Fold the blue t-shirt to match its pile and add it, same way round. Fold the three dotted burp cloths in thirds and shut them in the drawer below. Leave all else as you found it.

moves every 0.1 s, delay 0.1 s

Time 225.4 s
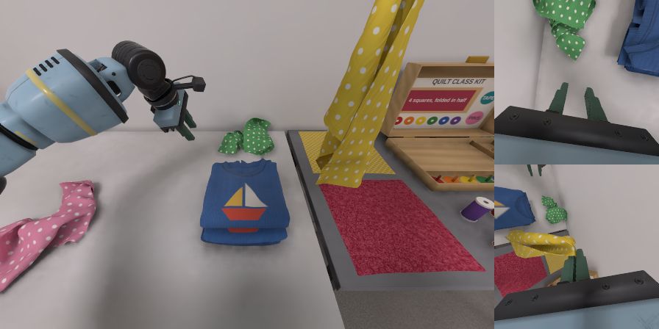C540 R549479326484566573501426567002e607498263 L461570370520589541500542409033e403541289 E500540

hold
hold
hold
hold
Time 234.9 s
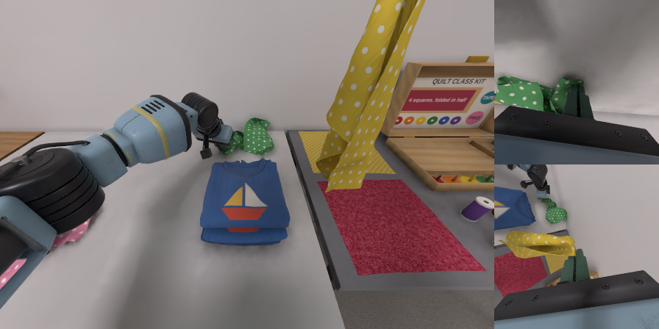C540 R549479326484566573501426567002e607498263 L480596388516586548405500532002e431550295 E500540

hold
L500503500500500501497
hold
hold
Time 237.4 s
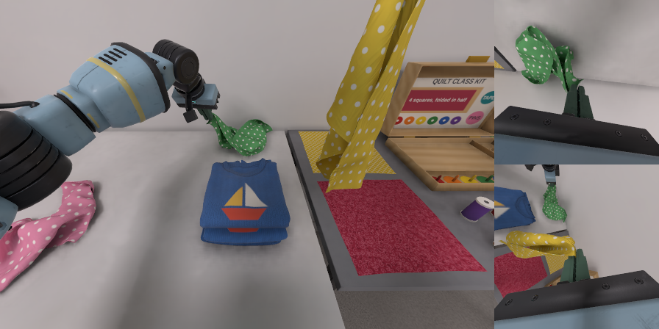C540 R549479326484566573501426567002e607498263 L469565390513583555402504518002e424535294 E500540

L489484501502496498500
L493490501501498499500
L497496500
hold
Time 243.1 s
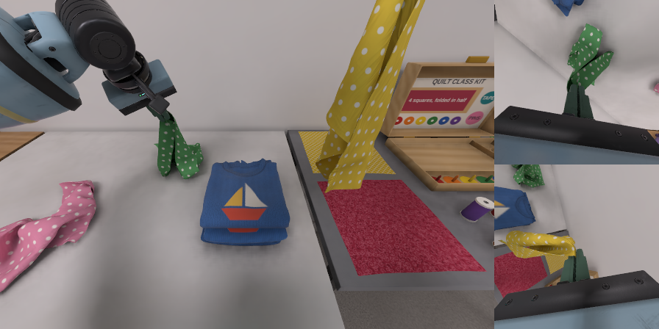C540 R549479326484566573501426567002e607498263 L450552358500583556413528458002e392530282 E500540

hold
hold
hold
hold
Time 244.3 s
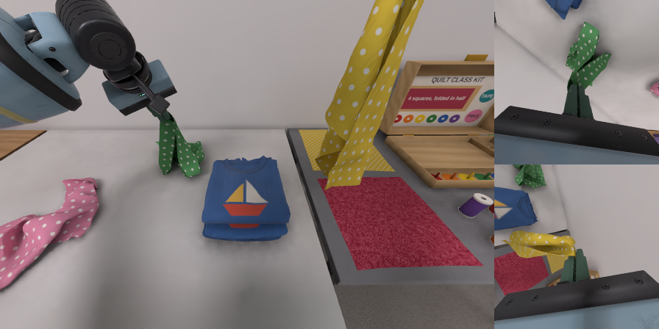C540 R549479326484566573501426567002e606498261 L450552358500583556413528458002e391530279 E500540

B455511501
B449513501
B443515502
B439516502
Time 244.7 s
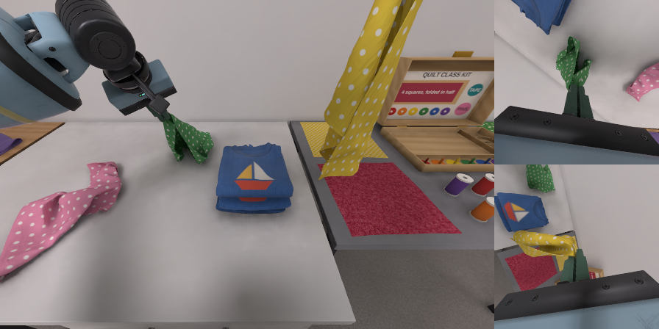C540 R549479326484566573501426567002e606498260 L449552358500583556413528458002e390530278 E500540

B437516502
B436516501
B435517501
B437517501
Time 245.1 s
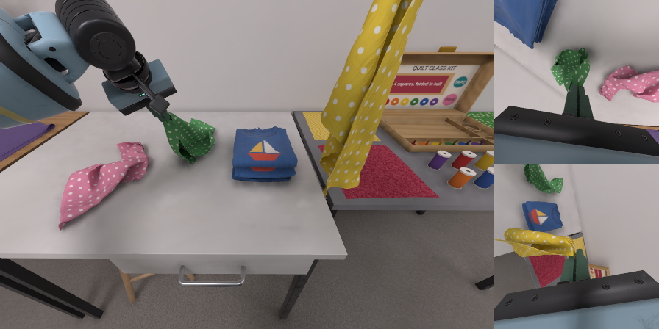C540 R549479326484566573501426567002e606498260 L450552358500583556413528458002e390530278 E500540

B440515502
B445514502
B450513501
B457511501
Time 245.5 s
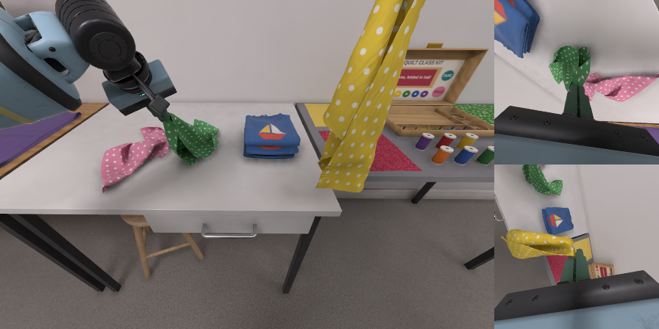C540 R549479326484566573501426567002e606498261 L450551358500583556413528458002e391530280 E500540

B465509501
B473507501
B482505500
B492502500
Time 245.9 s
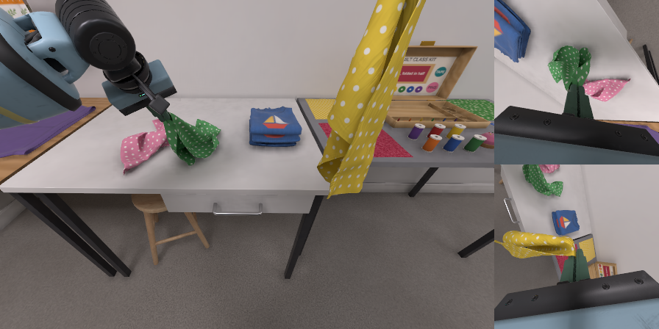C540 R549479326484566573501426567002e607498263 L450551358500583556413528458002e391530282 E500540

hold
hold
hold
hold
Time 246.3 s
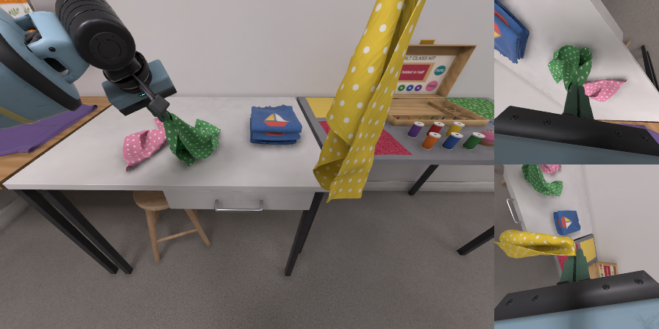C540 R549479326484566573501426567002e607498263 L450552358500583556413528458002e391530282 E500540

hold
hold
hold
hold
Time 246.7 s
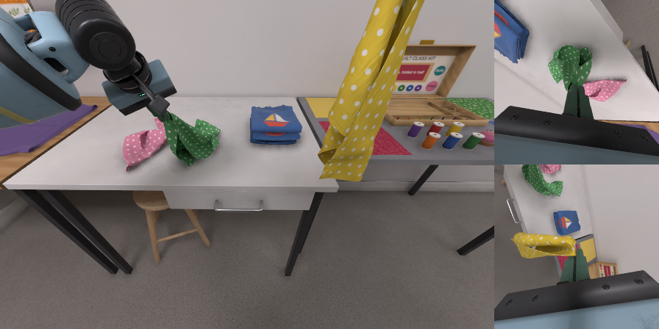C540 R549479326484566573501426567002e607498263 L450552358500583556413528458002e392530282 E500540

hold
hold
hold
hold
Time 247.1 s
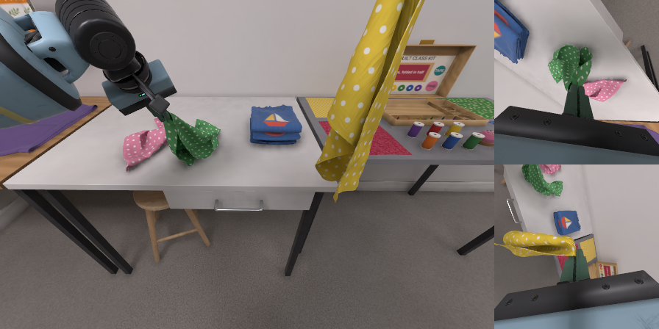C540 R549479326484566573501426567002e607498263 L450552358500583556413528458002e392530282 E500540

hold
hold
hold
hold
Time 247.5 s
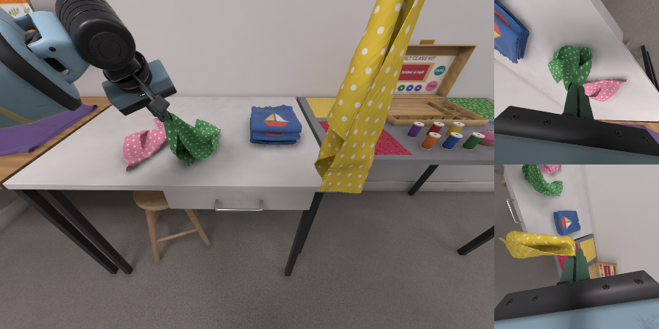C540 R549479326484566573501426567002e607498263 L450552358500583556413528458002e392530282 E500540

hold
hold
hold
hold
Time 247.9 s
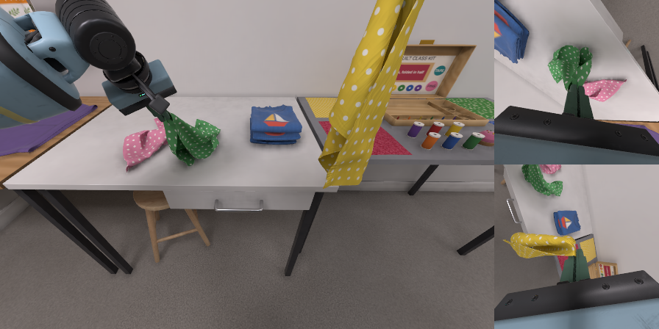C540 R549479326484566573501426567002e607498263 L450552358500583556413528458002e392530282 E500540

hold
hold
hold
hold
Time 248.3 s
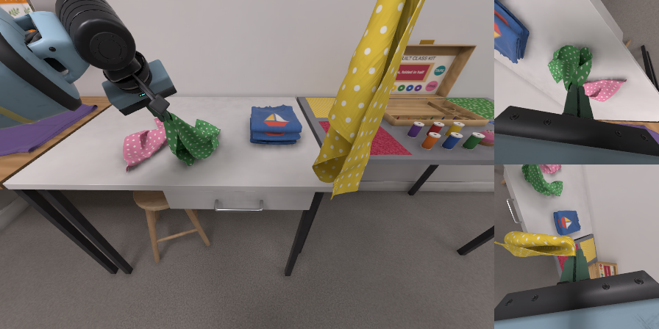C540 R549479326484566573501426567002e607498263 L450552358500583556413528458002e392530282 E500540

hold
hold
hold
hold
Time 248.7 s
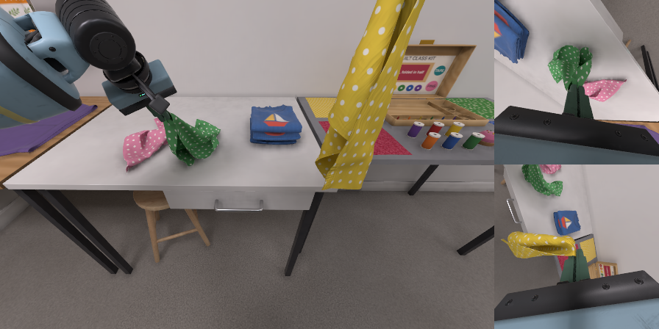C540 R549479326484566573501426567002e607498263 L450552358500583556413528458002e392530282 E500540

hold
hold
hold
hold
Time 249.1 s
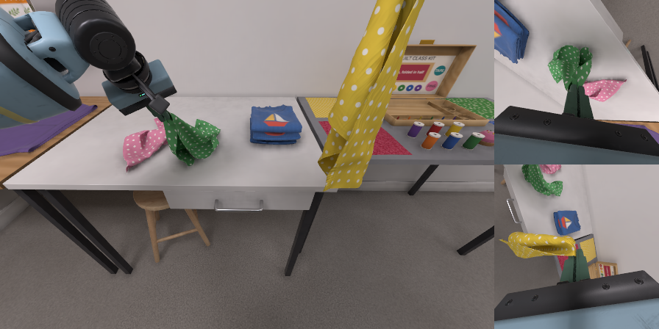C540 R549479326484566573501426567002e607498263 L450552358500583556413528458002e392530282 E500540

hold
hold
hold
L502503499
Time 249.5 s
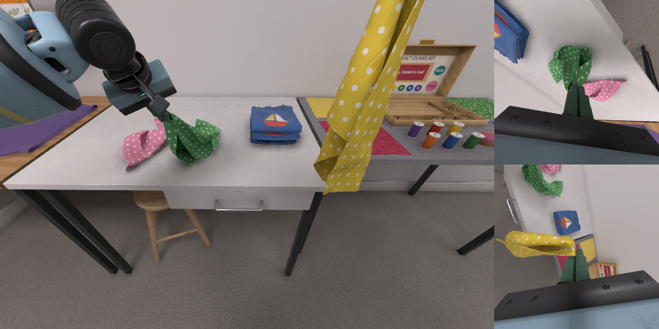C540 R549479326484566573501426567002e607498263 L450552358500583556413528458002e392530282 E500540

L504507499499498499500
L508513498498496498500
L512518497497495497500
L516524497496494496500
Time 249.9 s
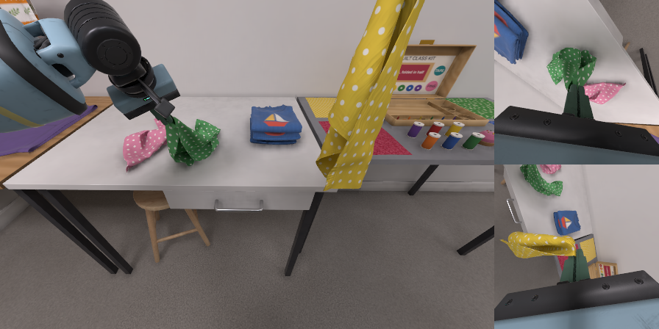C540 R549479326484566573501426567002e607498263 L452556357499584554416529454002e393532283 E500540

L519528496495493495500
L520530496495492495500
L521531496495492495500
L521530497495492494500
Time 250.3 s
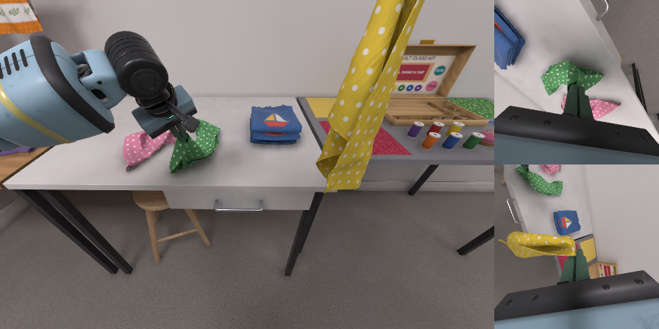C540 R549479326484566573501426567002e607498263 L459566356500588548422530445002e397536286 E500540

L520529497495491493500e513511507
L520528497495491493500
L521527498495491493500
L520526498495491493500
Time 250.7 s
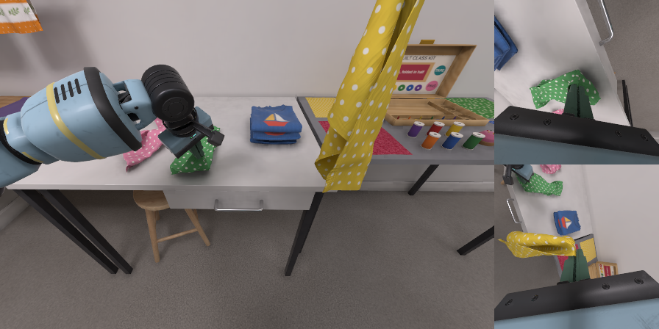C540 R549479326484566573501426567002e607498263 L470581354503591540435533431002e405544290 E500540

L519524498496491493500
L516520499497492493500
L513516499497494495500
L509510499498496497500
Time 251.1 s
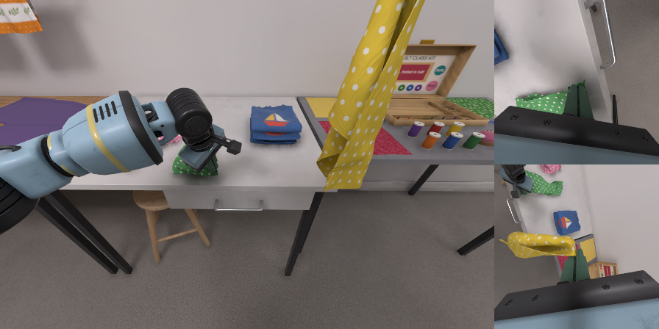C540 R549479326484566573501426567002e607498263 L477591353508593535448534422002e410549291 E500540

L506506499499498498500
L502502500
hold
L500500500
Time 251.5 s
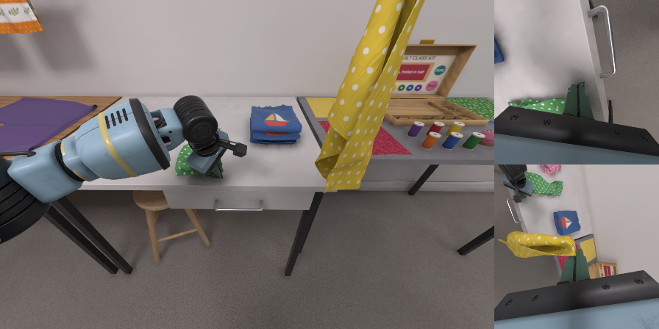C540 R549479326484566573501426567002e607498263 L479593353509594534451534420002e411551291 E500540

hold
L500500500500500500540
L500500500500500500540
L500500500500500500538
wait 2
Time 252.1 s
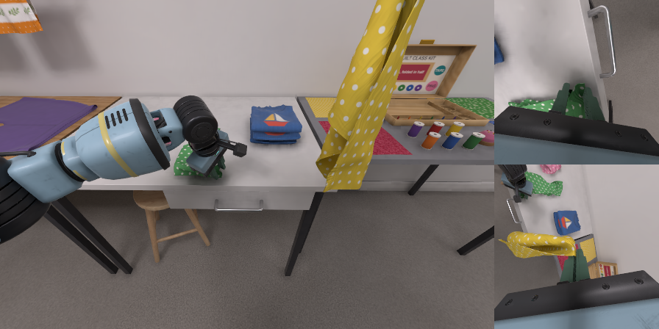C540 R549479326484566573501426567002e607498263 L479593353509594534451534420042e411551291 E500540

hold
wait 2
L500499500
L500495499
L501490497
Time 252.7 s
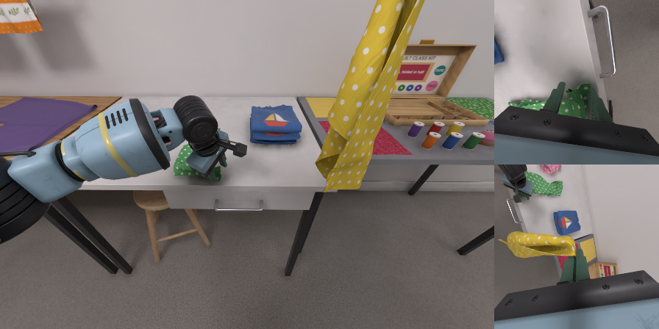C540 R549479326484566573501426567002e607498263 L479593353509594534451534420044e411551291 E500540

L502483493
L503478490500499500500
L504483487503497497500
L504493484507495494500
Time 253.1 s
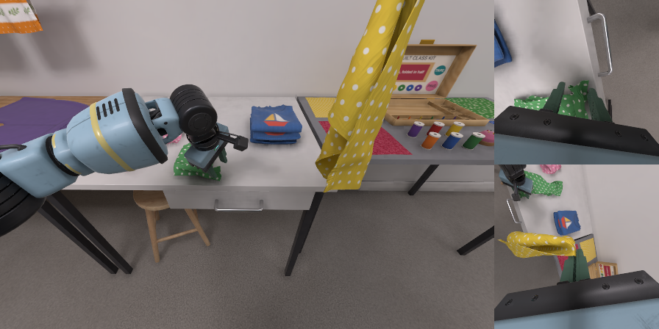C540 R549479326484566573501426567002e607498263 L481585350509593535452535420044e409547291 E500540

L503499483509493493500e482504493
L503500483510492492500
L503499482510492492500
L503500481510492492500
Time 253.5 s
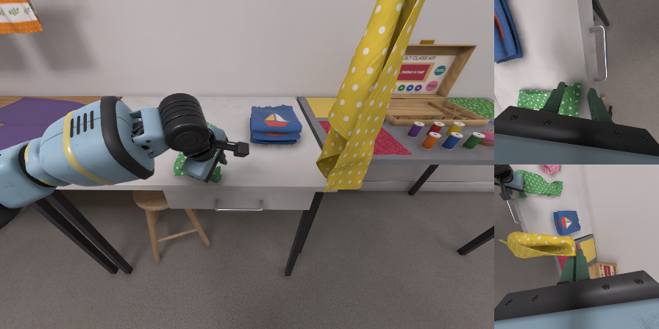C540 R549479326484566573501426567002e607498263 L482584342515586549466551421044e401550288 E500540

L503500482510492492500
L503502483510493492500
L505506484511494492500
L507513485512495493500
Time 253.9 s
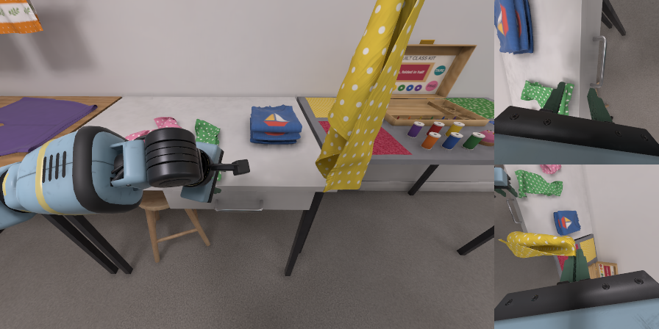C540 R549479326484566573501426567002e607498263 L483584334519575564482567428044e397556285 E500540

L509522486513496493500
L510529486512497493500
L510528488511497494500
L508524491509498495500e505523494
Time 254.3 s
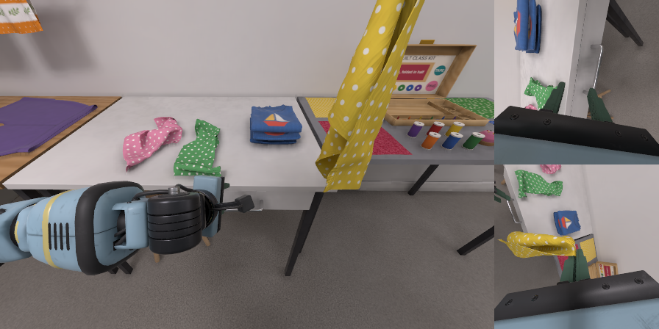C540 R549479326484566573501426567002e607498263 L487595328522559577494580440044e398569282 E500540

L505517494506499497500e504514496
L503510497503499498500
L502505499
hold
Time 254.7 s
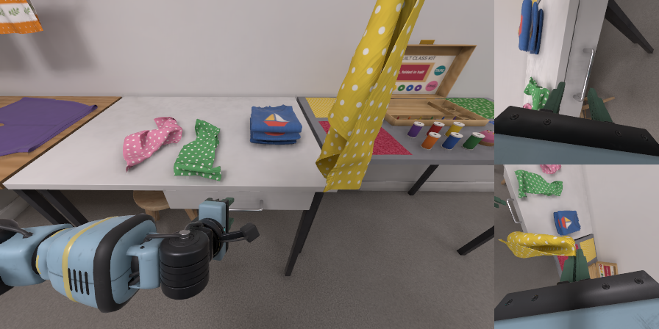C540 R549479326484566573501426567002e607498263 L489601326523552582499585447044e399573281 E500540

hold
hold
L501504501501499501491
L502509502
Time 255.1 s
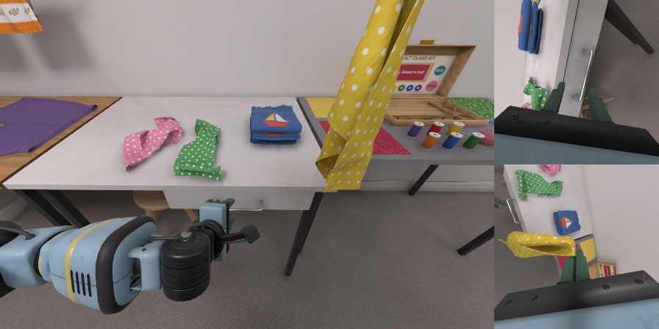C540 R549479326484566573501426567002e607498263 L489602326522552583499585447044e399573281 E500540

L504516505502498502500
L505521509503496503500
L505522512502496502500
L505519515501498501500
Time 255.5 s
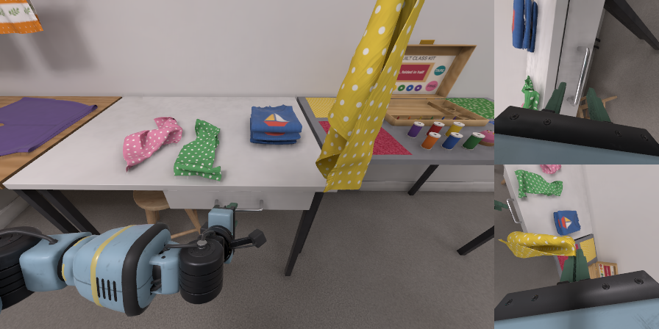C540 R549479326484566573501426567002e607498263 L491609329517550585499586450035e404578281 E500540

L504516519501499501494e508502502
L503513521e507499503
L503508517
L501504511
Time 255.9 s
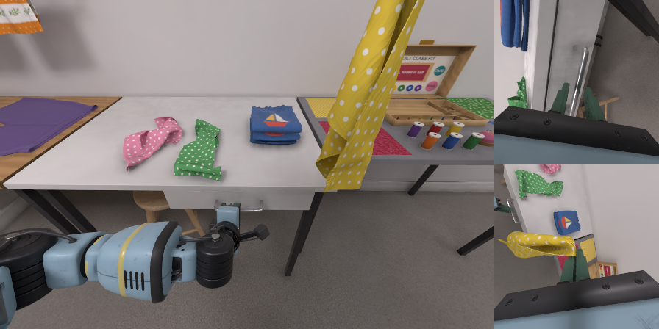C540 R549479326484566573501426567002e607498263 L493616337515549586499587450029e408580282 E500540

L500501506
hold
hold
L500500500500500500491
hold
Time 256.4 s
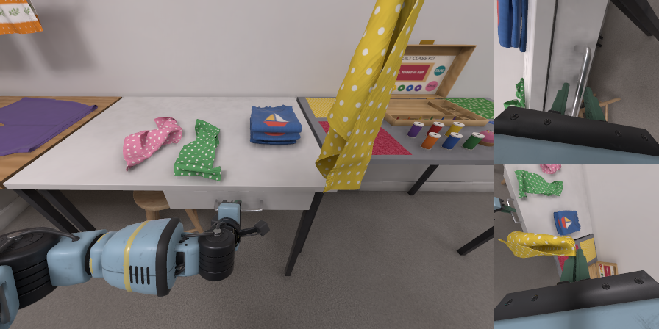C540 R549479326484566573501426567002e607498263 L493617339515549586499587450028e409580282 E500540

hold
L500500500500500500491
hold
L500498501501500500495
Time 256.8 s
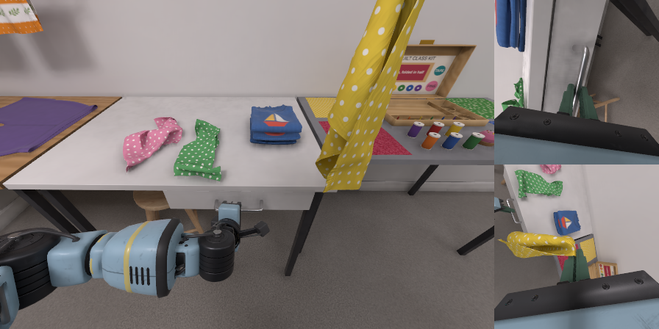C540 R549479326484566573501426567002e607498263 L493617339515550585499587450012e409580282 E500540

hold
L500498501500500500495
hold
hold
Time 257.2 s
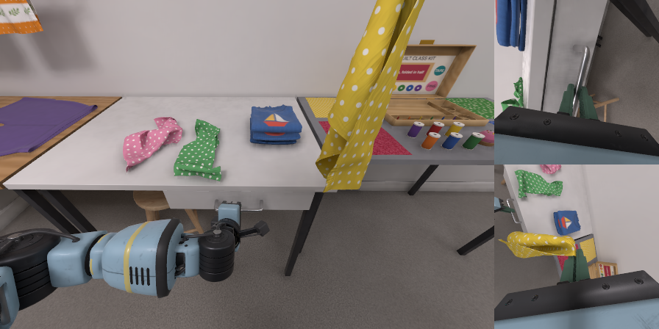C540 R549479326484566573501426567002e607498263 L493617339515550585500586450012e409580282 E500540

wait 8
L500498499
L500498495500501501500
L500498489499501501500
L500498482497501501500
L500498477495501502500
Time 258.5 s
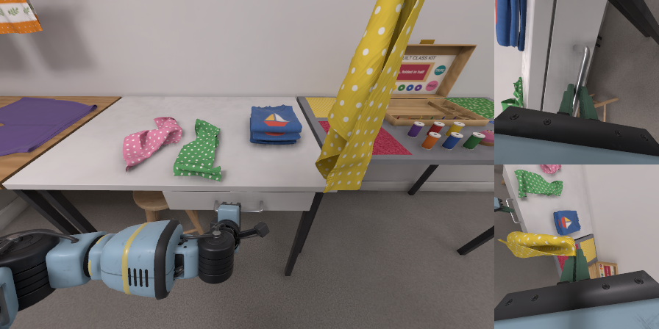C540 R549479326484566573501426567002e607498263 L493617336515551585500586449012e408581281 E500540

L500498473494501502500
L500499471493501502500e498498501
L500499470492501502500e499497501
L500499471491501502500e500499501
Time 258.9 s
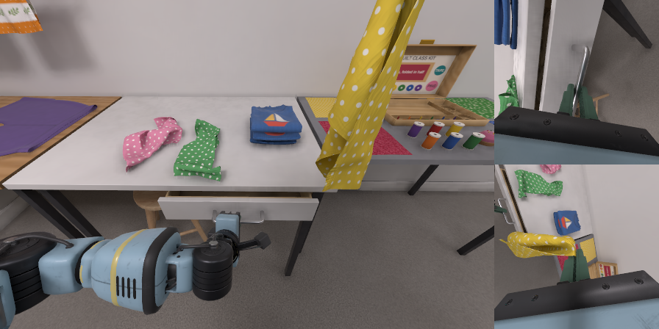C540 R549479326484566573501426567002e607498263 L493617326515559579499580441012e407581281 E500540

L500500471490501501500
L500500472490501501500
L500500472491501502500
L500500473491501502500
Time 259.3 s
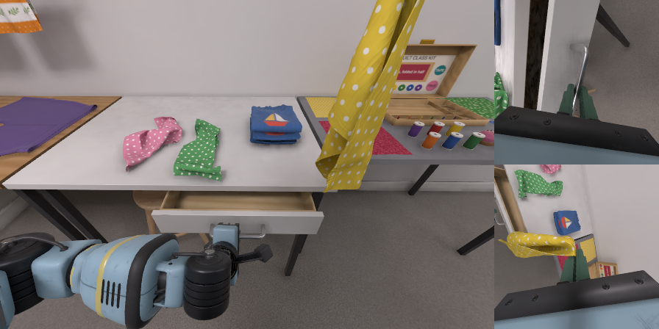C540 R549479326484566573501426567002e607498263 L493617315516568571499572431012e407581281 E500540

L500500474491501502500
L500501478492501502500e502498502
L500501482493501501500
L500501487495501501500
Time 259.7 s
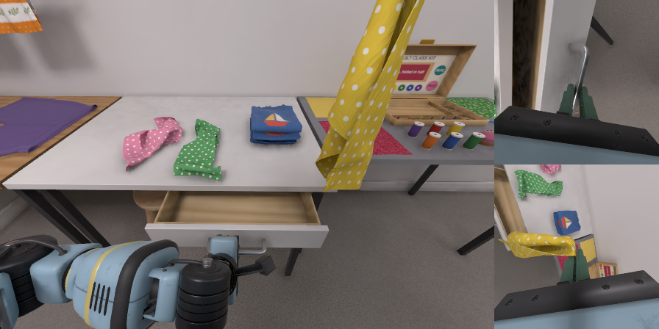C540 R549479326484566573500426567002e607498263 L492618305515577563499563423012e408582281 E500540

L500501491
L500501495498502502500
hold
hold
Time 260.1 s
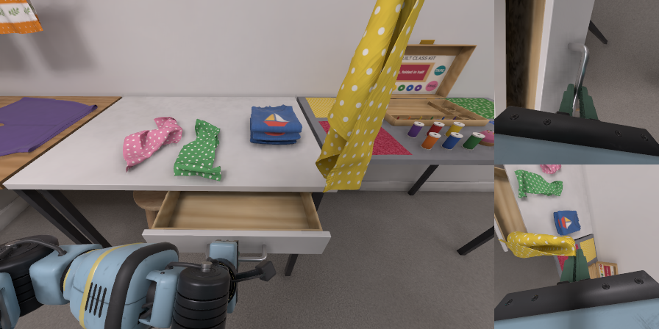C540 R549479326484566573501426567002e607498263 L492618302515579559499560420012e408583280 E500540

L500501498499501501500
L500501497
L500501495498501501500
L500501493497501501500
L500501492496501502500
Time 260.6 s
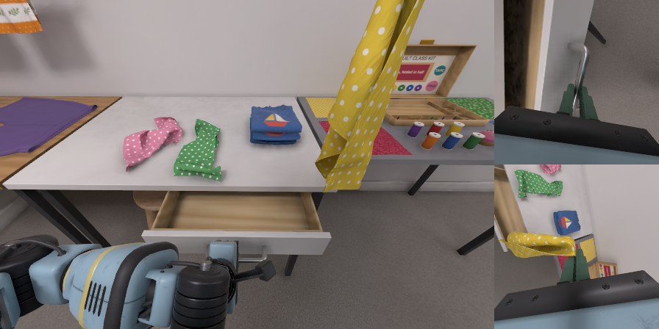C540 R549479326484566573501426567002e607498263 L492618301515580558499558419012e408583280 E500540

L500501492496502502500
L500502492496502501500
L500502492496501501500
L500502491496501502500
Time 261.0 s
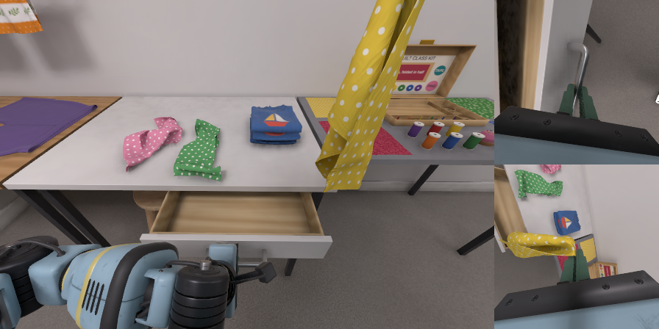C540 R549479326484566573501426567002e607498263 L492618298515583554499555416012e408583280 E500540

L500502491496501502500
L500502491496502502500
L501502492496502501500
L501502492496501501500
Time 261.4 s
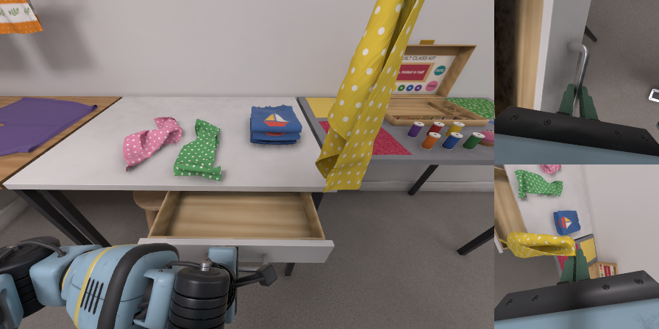C540 R549479326484566573501426567002e607498263 L492618295515585550499551414012e409584280 E500540

L501503491496501501500
L501503491496502502500
L501503491496502502500
L501503491495502501500
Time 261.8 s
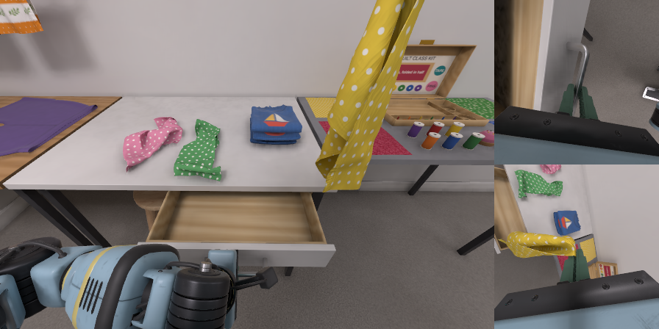C540 R549479326484566573501426567002e607498263 L492618293515587547499548412012e409584280 E500540

L501503491495502501500
L501503491496502501500
L501503491496501502500
L501503491496501502500
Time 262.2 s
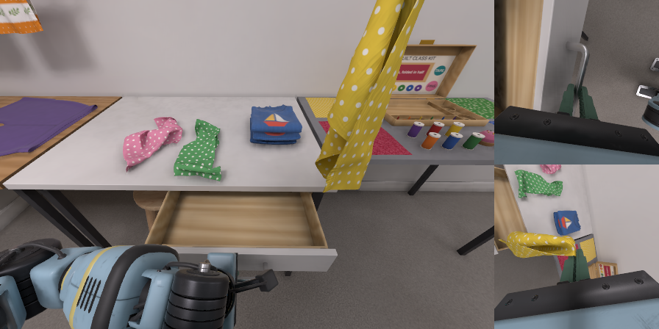C540 R549479326484566573501426567002e607498263 L492618290515589544499544410012e409585280 E500540

L501503491496502501500
L501503491496502501500
L501503491496502501500
L501503491496502501500
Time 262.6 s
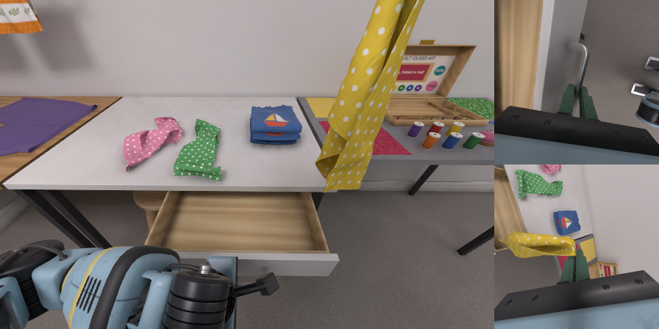C540 R549479326484566573501426567002e607498263 L492618287514591540499540408012e410586280 E500540

L501503491496502501500
L501504491496502501500
L501504491496502502500
L501504491496502502500
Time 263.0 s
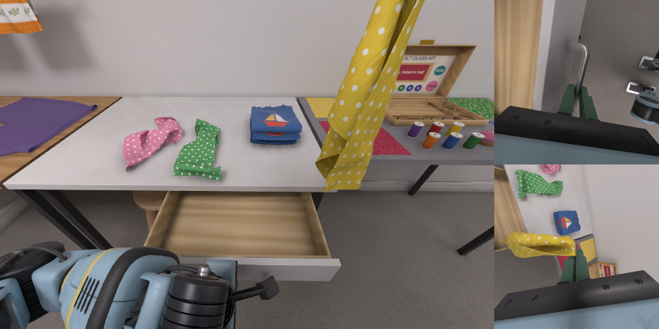C540 R549479326484566573501426567002e607498263 L492618285515592537499537407012e410586279 E500540

L501504492496502501500
L500504491496502501500
L500504491496501501500
L500504491496501501500e502498502
